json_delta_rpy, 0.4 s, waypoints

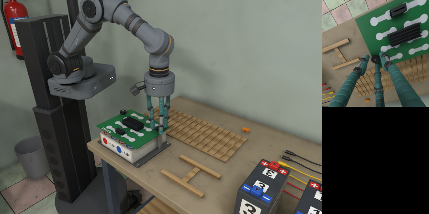R 536 -179 96, 0 0 -100, -100 -3 0, 39. Base. Camera 816 -867 563, -33 82 -46, 93 37 0

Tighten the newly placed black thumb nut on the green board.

{"arm": {"position": {"x": 0.2, "y": -0.1, "z": 0.0}, "rotation": {"roll": 0.0, "pitch": -0.1, "yaw": 33.2}}, "base": {"forward": 0.0, "left": 0.1, "turn_left": 0.0}}
